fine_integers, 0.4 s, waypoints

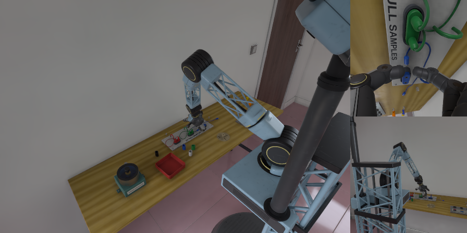R 723 -151 43, 18 -34 -92, 98 6 17, 14, tips 0 -19 158, 30 124 157, 0 18 160, -30 125 157. Base. Camera -171 717 1051, 65 -48 -59, -62 -79 -5
72326,-15123,4292,19246,19825,-1673,1386,0,-1950,15824,3035,12427,15691,0,1766,16032,-3034,12464,15675,0,0,0

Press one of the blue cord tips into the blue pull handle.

72294,-14689,1962,18398,19429,-2037,1397,0,-2006,15785,3034,12350,15763,0,1774,16024,-3034,12466,15671,-5,0,1
